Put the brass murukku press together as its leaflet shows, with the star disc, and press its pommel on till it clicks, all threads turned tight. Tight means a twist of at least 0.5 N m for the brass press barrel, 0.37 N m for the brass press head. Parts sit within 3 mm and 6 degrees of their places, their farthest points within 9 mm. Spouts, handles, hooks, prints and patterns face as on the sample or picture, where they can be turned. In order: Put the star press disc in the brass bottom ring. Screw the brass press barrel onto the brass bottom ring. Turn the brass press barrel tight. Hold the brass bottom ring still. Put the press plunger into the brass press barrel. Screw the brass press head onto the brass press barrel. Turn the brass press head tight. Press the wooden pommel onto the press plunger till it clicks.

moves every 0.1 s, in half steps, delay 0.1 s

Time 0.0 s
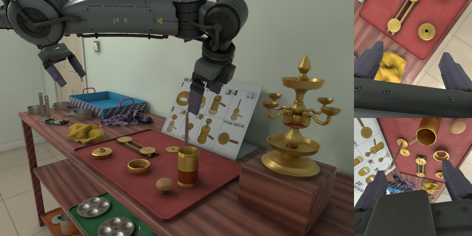C516 R520529405490585552441537428094e437482378 L408526474553585501467521408094e295473480

hold
R496502501499494496500
R487504501498486491486
R472508503494472484500
R458512503492458475500
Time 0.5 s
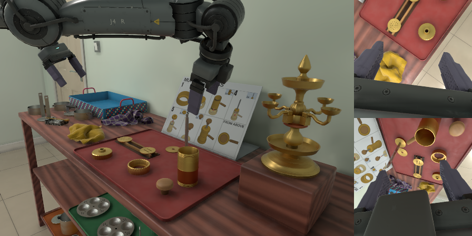C516 R518530405490586550449539423081e436482378 L408526474553585501467522408094e295473480

R449516505491448471500
R447516505490444468500
R448514507489442470500
R447516506488440474500
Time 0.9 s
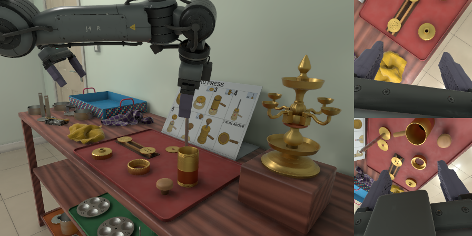C516 R507533407493592539492539408080e424488374 L408526474553585501467521408094e295473480

R449516505488440476500
R449514505488440476500
R447514505489440478500
R447516505488438482500
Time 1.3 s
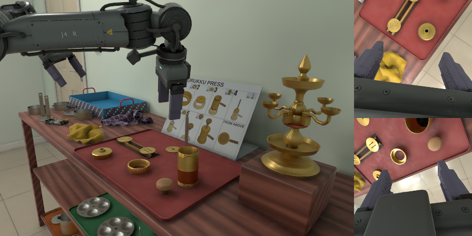C516 R496536408495596527541527413080e414492366 L408526474553585501467521408094e295473480

R447514505488438484500
R449512505488438484500e485512448
R447514505487438486500e492510446
R447514505484438490500e494506453
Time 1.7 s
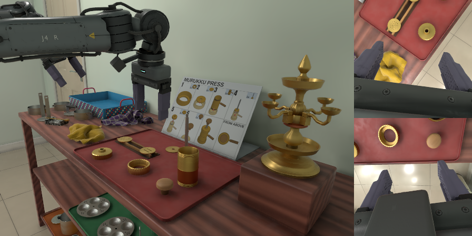C516 R484539409497599516580511441080e408495356 L408526474553585501467521408094e295474480

R449514505486438492500e498504462
R451514506485440494500e501502465
R458512503487448494500e503502474
R472506503492464498500e502502484
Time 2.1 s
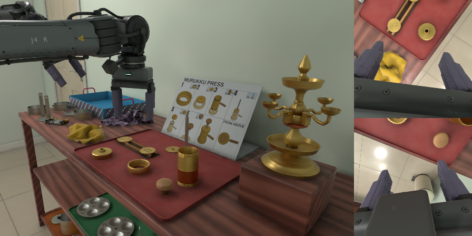C516 R472542410500600503599501483080e408496346 L408526474553585501467521408094e295473480

R485504500496482501500e500500494
hold
R500500500500500500500
hold
R500500500
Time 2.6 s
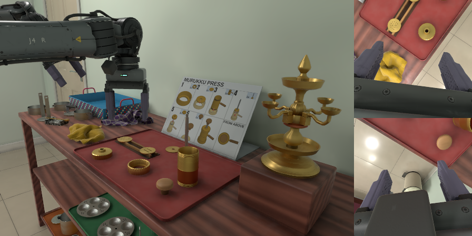C516 R470543410500600500600500495080e408496344 L408526474553585501467521408094e295473480

B503498502
B511494506
B521488513
B531483519
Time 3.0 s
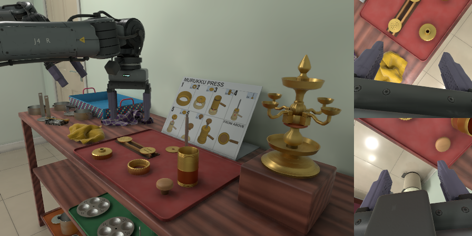C516 R472543412500600500600500497080e411496345 L410527475553585502469521407094e297473480

B540478524
B547474528
B552472531
B555471533
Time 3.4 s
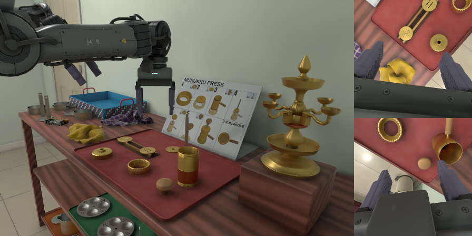C516 R490543427500600500600500504080e431496354 L423526485553585506476521405094e308473481

B556471533
B555471532
B551472531
B545475527
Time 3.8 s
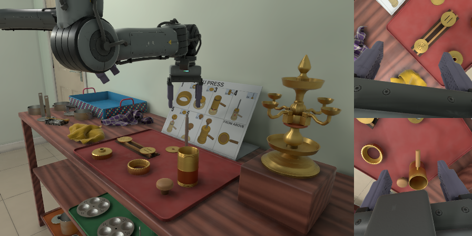C516 R511543449500600500599500514080e460496370 L438526500552585511486522403094e324473484

B538480523
B530484518
B520489512
B509495506
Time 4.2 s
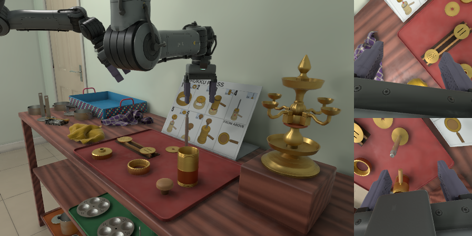C516 R523543464500600500598500521080e479496383 L447526510551585515492522403094e336473487

hold
hold
hold
hold
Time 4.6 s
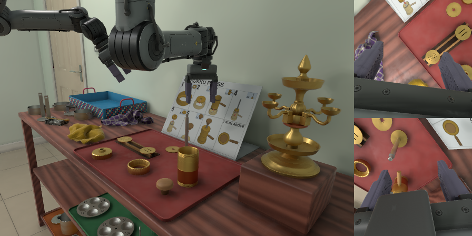C516 R523543465500600500598500521080e482496385 L447526510551585515493521403094e337473487

hold
R493508505
R483518509500498500500
R469534517500494500500
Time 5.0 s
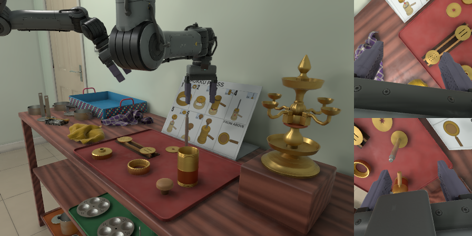C516 R522544466500600500598500522080e482496385 L448526510551585515493521403094e337473487

R456550523500494500500
R447560532500492500500
R443564534500492500500
R442568533502492501500
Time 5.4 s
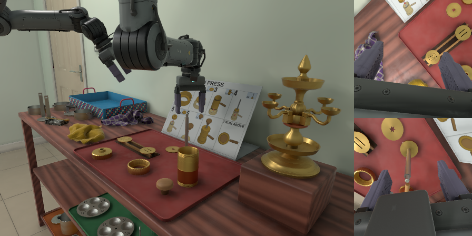C516 R513556472500600499596500527080e483496386 L448526511551585515493522403094e337473487

R445572531502490501500
R454578524500490500500
R467582520500492500500
R479582513502492501500
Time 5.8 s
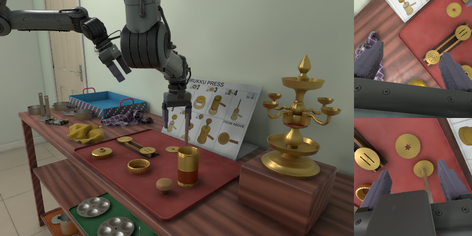C516 R502572478500600499594500534080e485495391 L448526511551585515493522403094e337473487

R487574506502492501500
R495554501
R500532500500498500500
R500514500
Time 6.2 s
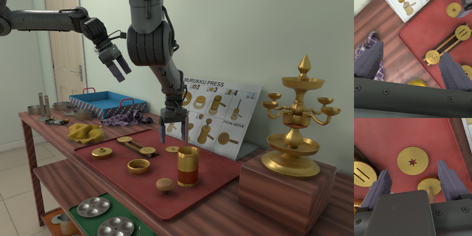C516 R499587479500600500593500538080e487494397 L448526511551585515493522403094e337473487

R500504500
hold
hold
R500510500
R500522500
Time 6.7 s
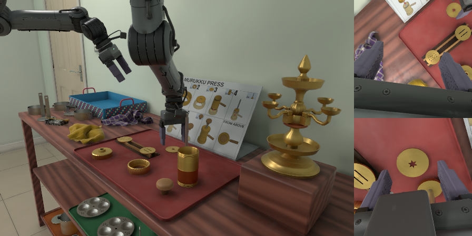C516 R499588479500600500592500538080e487494398 L448526511551585515493521403094e337473487

R499530502
R501532503503500499500
R499524502
R500514500
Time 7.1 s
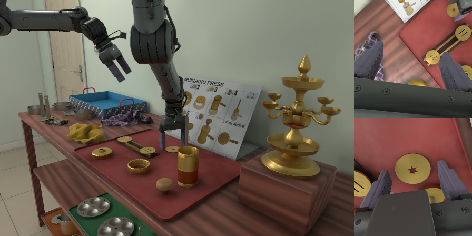C516 R499594479500600500592500538080e488493402 L448526511551585515493522403094e337473487

R500508500
hold
hold
R500504500500500500474
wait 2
